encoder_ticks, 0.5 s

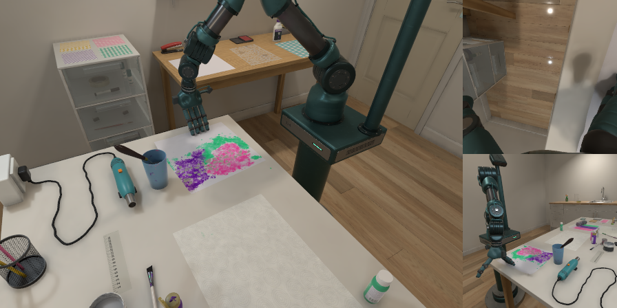R joints 24 41 109 11 23 -125, 512 -286 20, 2 -20 -98, -10 97 -20, 126, tips 0 -103 124, 35 103 128, 12 103 129, -12 103 128, -35 103 128. Camera 860 700 667, -38 -67 -63, -87 49 2
2325,2515,3292,2169,2312,624,126,0,-103,124,35,103,128,12,103,129,-12,103,128,-35,103,128

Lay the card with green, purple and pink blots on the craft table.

2323,2494,3291,2174,2332,620,126,0,-104,125,35,102,129,12,105,125,-12,103,129,-35,102,129
